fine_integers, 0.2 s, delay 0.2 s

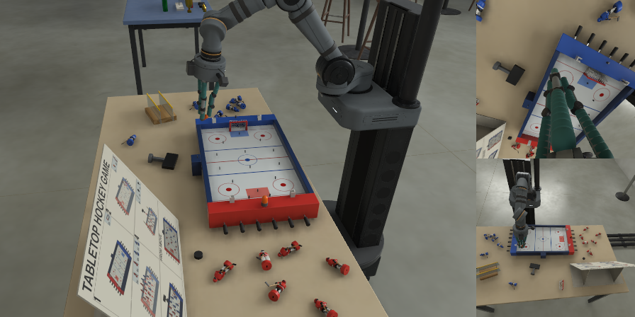R 602 37 129, 12 -8 -99, -41 -91 2, 20. Base. Camera 723 1236 739, -16 -82 -55, -98 19 1
60222,3656,12904,30163,-6453,2145,2022,0,0,0

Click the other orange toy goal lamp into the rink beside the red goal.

57071,1081,12943,31174,-9405,-795,1183,1,5,0
